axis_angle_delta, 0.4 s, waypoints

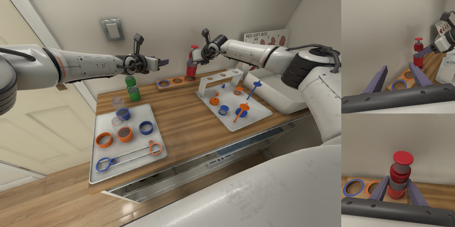R 775 -411 1010, 78 -5 -63, -7 -100 0, 57. L 733 -182 1077, 68 -66 -31, -70 -72 0, 72. Base. Head -20 49. Camera 144 -27 1342, 62 -23 -75, -34 -94 0

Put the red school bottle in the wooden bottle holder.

right position: 1.1 -0.6 -1.9; rotation: 0.00 0.00 1.00 2.0; gripper: 4.7
left position: 0.0 0.0 0.0; rotation: -0.75 0.10 -0.66 0.1
base: 0.0 0.0 0.0
